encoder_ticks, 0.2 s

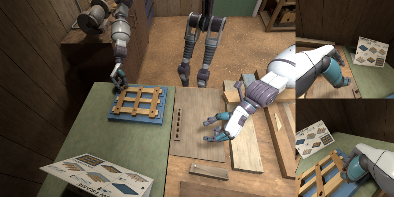R joints 32 55 -54 92 19 -12 109, 672 -272 74, 28 74 -61, 90 -42 -10, 6, tips 22 40 153, 24 77 155, 9 56 78. L joints 56 61 -65 88 62 -17 72, 783 348 221, 28 -68 -67, -92 -39 2, 28, tips 22 -24 153, 22 -92 155, 9 -55 93. Torso joints 552. Camera 1134 376 892, -44 -42 -79, -55 82 -13
2413,2676,1431,3095,2261,1906,3286,6,22,40,153,24,77,155,9,56,78,2687,2743,1303,3046,2749,1850,2862,28,22,-24,153,22,-92,155,9,-55,93,552

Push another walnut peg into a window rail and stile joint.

2413,2676,1431,3095,2261,1906,3286,13,22,35,154,23,81,155,9,55,84,2687,2743,1303,3046,2749,1850,2862,28,22,-24,153,22,-92,155,9,-55,93,552
